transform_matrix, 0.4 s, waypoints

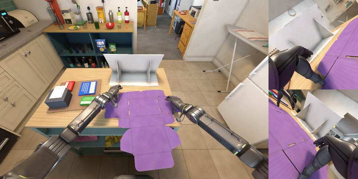R 546 -242 889, 36 15 -92, 85 35 39, 81, tips 16 -19 100, 18 89 104, 3 90 105, -11 90 102, -24 88 86. L 647 115 893, 45 -18 -87, -81 33 -49, 80, tips 11 4 105, 18 -89 104, 3 -90 105, -11 -90 102, -24 -88 86. Base. Head 0 47. Camera 130 0 1493, 68 0 -73, 0 -100 0
right matrix: -0.383 0.849 0.364 0.546 0.924 0.353 0.149 -0.242 -0.002 0.394 -0.919 0.889; gripper: 0.081; thumb: 0.016 -0.019 0.100; index: 0.018 0.089 0.104; middle: 0.003 0.090 0.105; ring: -0.011 0.090 0.102; little: -0.024 0.088 0.086
left matrix: -0.376 -0.808 0.454 0.647 -0.927 0.329 -0.182 0.115 -0.002 -0.489 -0.873 0.893; gripper: 0.080; thumb: 0.011 0.004 0.105; index: 0.018 -0.089 0.104; middle: 0.003 -0.090 0.105; ring: -0.011 -0.090 0.102; little: -0.024 -0.088 0.086
base: 0.000 0.000 0.000
head: 0.001 0.819

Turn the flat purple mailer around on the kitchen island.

right matrix: -0.376 0.849 0.373 0.594 0.927 0.345 0.149 -0.234 -0.002 0.401 -0.916 0.886; gripper: 0.079; thumb: 0.011 -0.001 0.105
left matrix: -0.376 -0.824 0.423 0.534 -0.927 0.334 -0.172 0.131 0.000 -0.457 -0.889 0.885; gripper: 0.081; thumb: 0.015 0.017 0.101
